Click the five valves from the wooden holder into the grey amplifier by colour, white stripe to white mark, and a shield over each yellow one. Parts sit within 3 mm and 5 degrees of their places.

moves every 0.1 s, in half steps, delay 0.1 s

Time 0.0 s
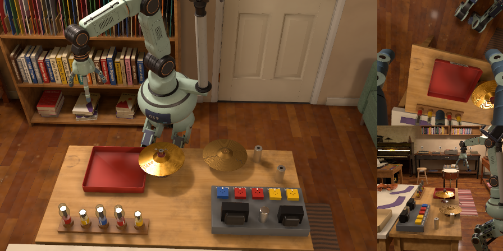C542 R391759594500600500595500470142t500418647i571541647m429541647e453689654

hold
R500496500
R500484500e500484500
R500468500e500468502
R500456498e500458502
R500448498e500458502
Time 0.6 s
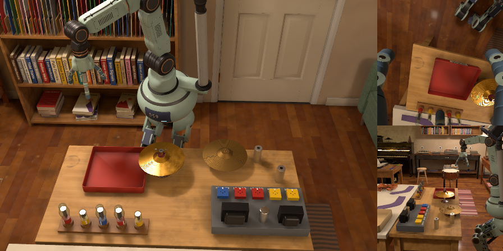C542 R391754594500600499595500470142t500418647i571541647m429541647e453686654

R500446500e500458502
R500454500e500458502
R500462500e500458500
R498460498e500456500
R498456498e500452500
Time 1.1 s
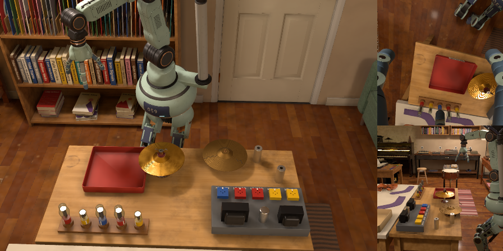C542 R391740593499600499595500470142t500418647i571541647m429541647e453672654

R500458500e500450502
R500464500e500450502
R500476500e498452500
R500494500e498472500
hold
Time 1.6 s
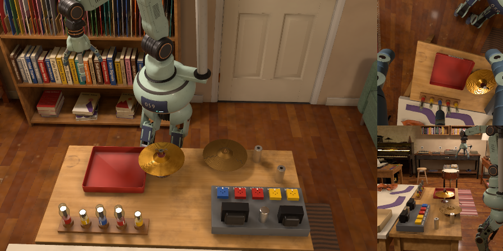C542 R391731593499600499595500470142t500418647i571541647m429541647e452662654

R502502504
hold
hold
hold
B505503504
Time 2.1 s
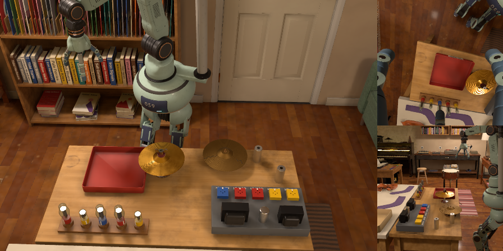C542 R391732593500600500595500470142t500418647i571541647m429541647e452661654

B515509512
B527516521
B537523530
B545528537
B549531540
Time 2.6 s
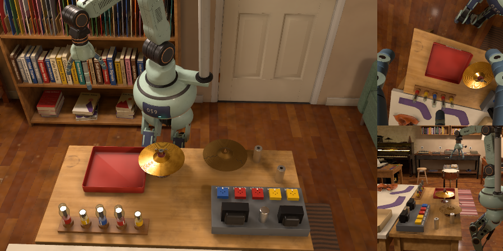C542 R402732570500600500598500478142t500418647i571541647m429541647e458661636

B553533543
R502500498 B552533543
B550532542
B544528537
B538523531
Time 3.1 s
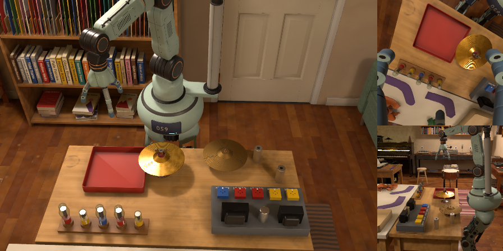C542 R424732534500600500600500492142t500418647i571541647m429541647e469661611

B528517523
B517510514
hold
hold
hold
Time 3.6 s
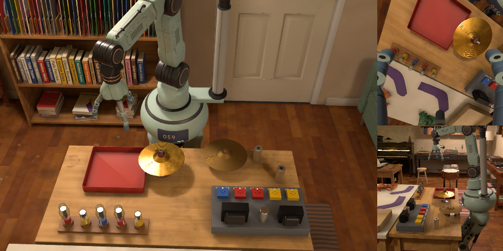C542 R436732520499600500600501498142t500418647i571541647m429541647e477661596

hold
hold
hold
hold
R498502500500502500500t500501500i499500500m501500500
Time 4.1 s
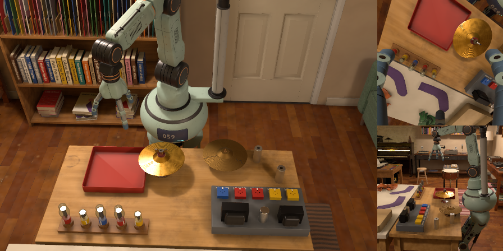C542 R435732521500600499600500498142t500418647i571541647m429541647e477661597

R496514487500508500500t500512500i490494500m510494500
R492526476500518500500
R489534470500536500500t500510499i491495499m509495499
R489534470500554500500t500507499i491495499m509495499
R489532472500564500500t500506500i490494500m510494500
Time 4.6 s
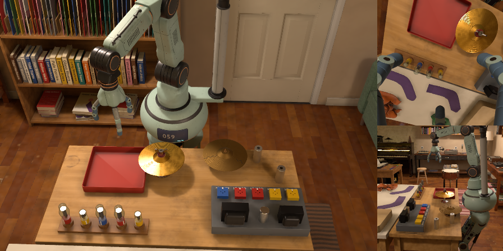C542 R433739515500600500596500472118t500433646i558533647m442533647e473662591

R491530474500566502500t500505500i490494500m510494500
R490528476500566502500t500506500i489494500m511494500
R490528476500568500500t500507500i490494500m510494500
R490528476500568500500t500508500i490494500m510494500
R493528474500568502500t500509500i490494500m510494500
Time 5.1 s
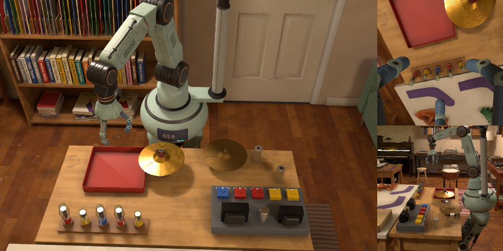C542 R430747508500600501560501420086t500443646i542524647m458524647e469665583

R493528474500566502500t500509500i490494500m510494500
R492528476498566500500t500509500i496498500m504498500
R490528476498568500500t500512500i496498500m504498500
R490528476500566500500t500512500i497498500m503498500
R491528474500568500500t500504499i491495498m509495498
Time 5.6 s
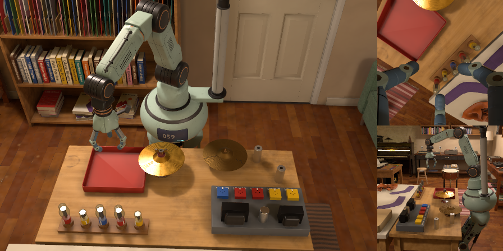C542 R428754502500600500508500400064t500458647i533519647m467519647e467668577

R491528474500568500500t500518494i473485489m527485489
R490528476500568502500t500507499i492496498m508496498
R492528476500568502500t500499502i509505503m492505503
R492528476500566500500
R490530476500568500500
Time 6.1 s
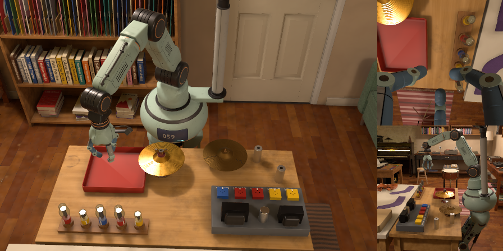C542 R426761495500600501447501415045t500467646i525515645m475515645e463672569

R490528476500568502500
R491528474500568502500m498501500
R490528476498568500500
R491528474498568500500
R490528476500568502500
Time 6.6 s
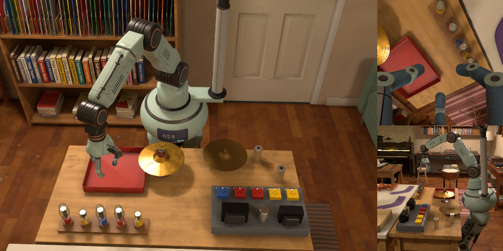C542 R423770488501600501405501469056t500464647i531518647m469518647e459679561

R491530474500570502500
R493530474500568500500
R492530476500566500500
R489532473500564502500
R489534470500558502500
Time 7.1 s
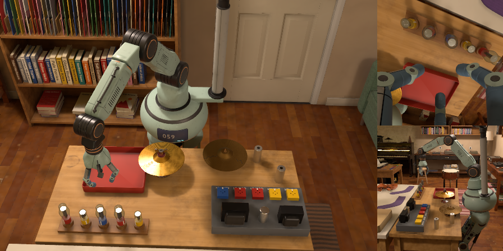C542 R421777481501600501403500525056t500464647i531518647m469518647e456684555

R489534470498540500500
R491530474498522500500
R495518485500510500500
R499506494
hold
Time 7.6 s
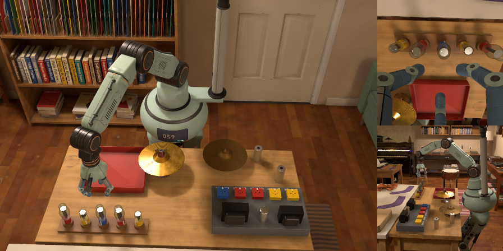C542 R419784475501600501414500550056t500464647i531518647m469518647e453692548

R500500500
hold
R497508495500506500500
R496518491500512500500
R494528487500518500500
R492534486500522500500
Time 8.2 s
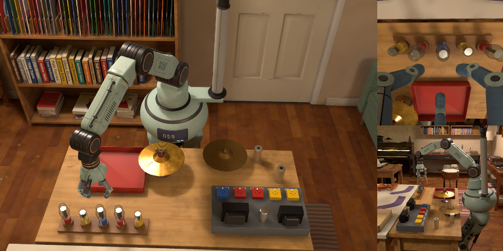C542 R418787474501600501417500555056t500464647i531518647m469518647e452695546

R492536486500526502500
R494536489500526502500
R497532493498518500500
R498528498498510500500
R498514500500506500500
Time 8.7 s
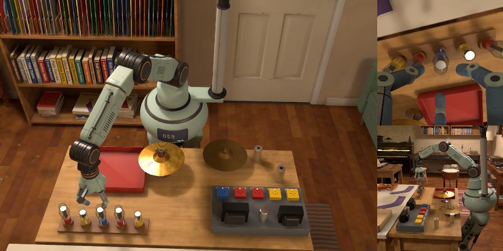C542 R417796471501600500429501571056t500464647i531518647m469518647e450700543

R500504500
hold
hold
R502518500t500512500i489494500m510494500
R502534500
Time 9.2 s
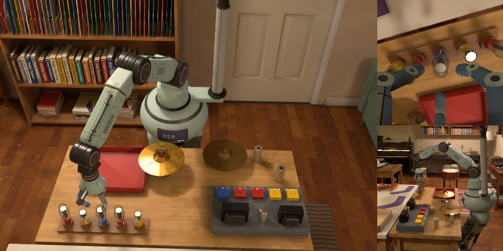C542 R416797471501600500431500572055t500465647i531518647m469518647e450700542

R502542500t500513500i489494500m511494500
R502540500t500506500i495497500m507496500
R500532500500502500500t500506500i495497500m505497500
R500522500t500501499i498499499m501499499
R500510500t500512494i484490491m515491492
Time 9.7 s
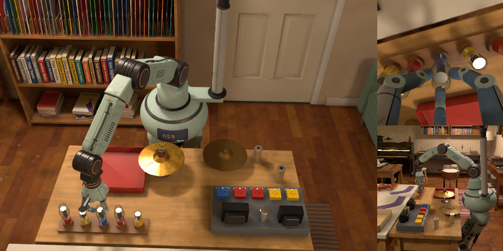C542 R417807471501600501431500573029t500479647i520512647m480512647e449705540

Rt500522488i472483482m528484482
Rt500529483i464479473m536480473
R500504500t500529482i464479471m536480472
Ri463479471
R500500500m536480472
R500482500
R504458503500496500500
R523434519498482500500
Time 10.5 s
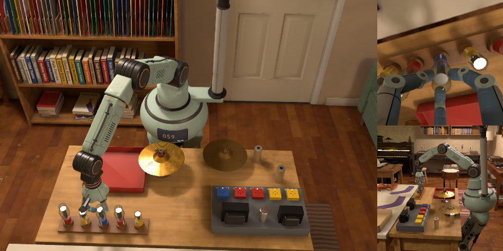C542 R417807471501600501431500573025t500482645i519511646m482510646e449704540

R544428535500464500500
R557444545500448500500
R562468548500438500500
R565484543502434500500
R569488535502432500500
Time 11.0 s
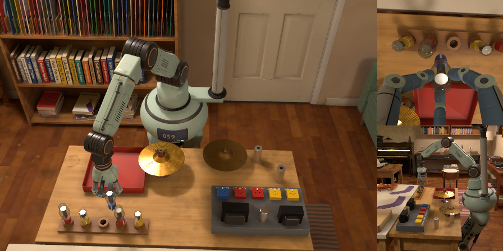C542 R428792480500600500410500543025t500482645i519511646m482510646e458688550

R570490527502432498500
R571492521500432498500
R574494518500432498500t500528483m537481472
R575492514500434500500
R575492510500434500500
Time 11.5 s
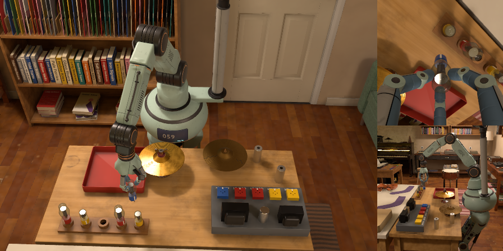C542 R448790487500600500402500480025t500482645i519511646m482511646e467679557

R575494510500434498500
R575494512502432498500
R575492512500432500500
R575492510500432500500
R577494512500432498500
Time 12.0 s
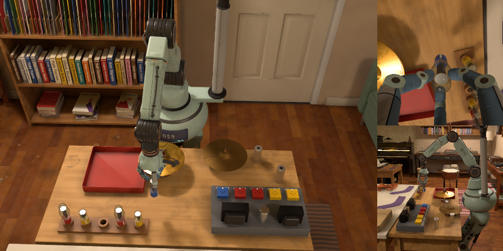C542 R470788491499600500438499421025t500482645i519511646m482511646e478675562

R575494512500434498500
R575494512500434498500
R573494510500434500500
R573492510500434500500
R575492512500432498500
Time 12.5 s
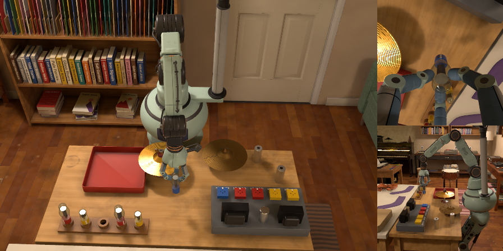C542 R491786494499600499497499400025t500482645i519511646m482511646e485673565

R575494512500434498500
R575494512500434498500
R575494510500434498500
R575494510500432498500
R579494511500434500500
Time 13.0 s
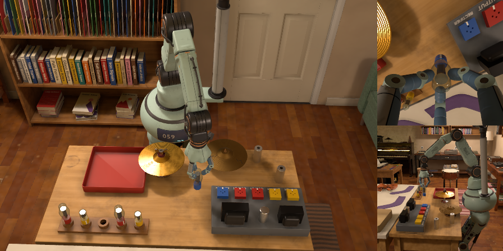C542 R512784497500600499557499418025t500482645i519511646m482511646e492673566

R589496512500444500500
R595502516500452498500
R569514511500472498500m537482471
R537526507
R514518503500498498500
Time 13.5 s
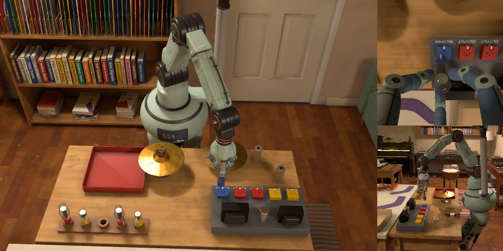C542 R533786500500600499586499448025t500482645i519511646m482511646e500675565

R504506501
hold
hold
R500502500
R498508498500502500500
R498510498500504500500
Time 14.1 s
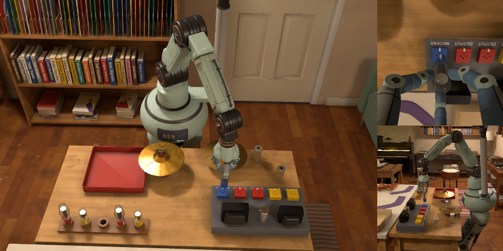C542 R534787501501600499586499449025t500482645i519511646m482511646e500676564

R498510500500504500500
R498510500500504500500
R498512500
R498512500500502500500
R498512500t500527484i462480470
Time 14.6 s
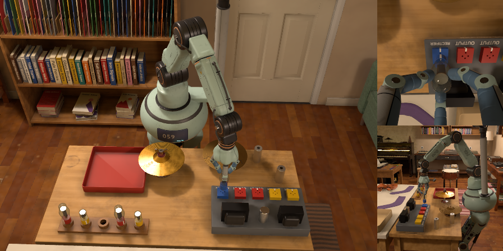C542 R533791500501600499584499446025t500482645i519511646m482511646e500677562

R500512500
R500510500
R500510500
R500510500
R500512500
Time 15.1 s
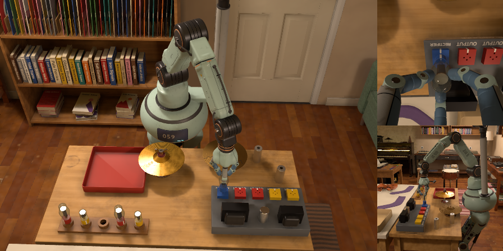C542 R533794500501600499584499446025t500482645i519511646m482511646e501678561

R500514500
R500516500
R500514500
R500518502
R500522500
